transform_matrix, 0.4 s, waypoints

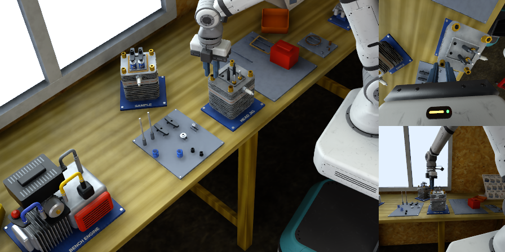R 519 199 156, 0 0 -100, -98 -21 0, 16. Base. Camera -150 1203 1247, 41 -53 -74, -83 -56 -6
matrix: 0.209 -0.978 -0.001 0.519 -0.978 -0.209 -0.002 0.199 0.002 0.001 -1.000 0.156; gripper: 0.016
base: 0.000 0.000 0.000

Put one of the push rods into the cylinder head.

matrix: 0.461 -0.888 -0.001 0.582 -0.888 -0.461 -0.003 0.341 0.002 0.002 -1.000 0.168; gripper: 0.015
